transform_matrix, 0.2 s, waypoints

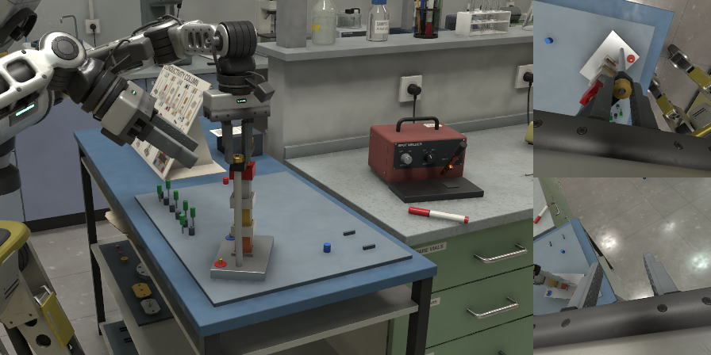R 459 -243 343, 77 14 -62, 18 -98 0, 55. L 500 3 258, 0 0 -100, -89 -45 0, 22. Base. Camera 627 -1059 607, -6 94 -34, 100 7 0
right matrix: 0.608 0.176 0.774 0.459 0.112 -0.984 0.137 -0.243 0.786 0.003 -0.618 0.343; gripper: 0.055
left matrix: 0.453 -0.891 -0.002 0.500 -0.891 -0.453 -0.004 0.003 0.003 0.003 -1.000 0.258; gripper: 0.022
base: 0.000 0.000 0.000

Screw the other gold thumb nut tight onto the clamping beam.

right matrix: 0.608 0.176 0.774 0.459 0.112 -0.984 0.136 -0.243 0.786 0.004 -0.618 0.343
left matrix: -0.006 -1.000 -0.003 0.500 -1.000 0.006 -0.003 0.004 0.003 0.003 -1.000 0.259; gripper: 0.000
